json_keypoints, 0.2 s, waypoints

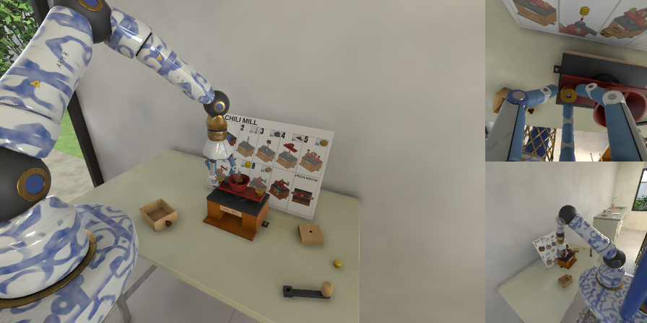R 509 -56 130, 0 -1 -100, -27 -96 1, 32, tips 0 -23 146, 21 14 146, -17 14 146. Base. Camera 7 -428 530, 77 43 -47, 50 -86 3
{"arm": {"points": [509.4, -55.3, 250.3, 516.4, -31.3, 130.1, 502.4, -80.9, 130.4], "thumb": [0.0, -23.3, 145.6], "index": [21.0, 14.2, 146.5], "middle": [-17.5, 14.4, 145.7]}, "base": [0.0, 0.0, 0.000]}

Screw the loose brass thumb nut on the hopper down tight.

{"arm": {"points": [508.7, -55.8, 254.0, 516.8, -28.2, 133.9, 500.7, -85.0, 134.2], "thumb": [0.0, -27.3, 146.6], "index": [26.0, 15.2, 146.5], "middle": [-23.5, 14.4, 146.7]}, "base": [0.1, 0.0, 0.000]}
